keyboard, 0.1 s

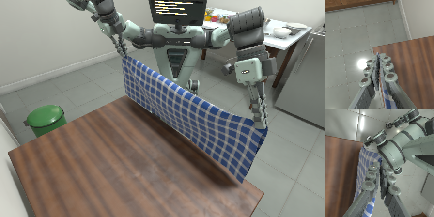R -166 329 785, 15 93 33, 68 -34 65, 3. L 259 327 354, 26 86 -45, -72 -14 -68, 2. Camera 1339, 1 63 77, 100 -2 0

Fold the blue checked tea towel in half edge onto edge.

R> z3 L> z3
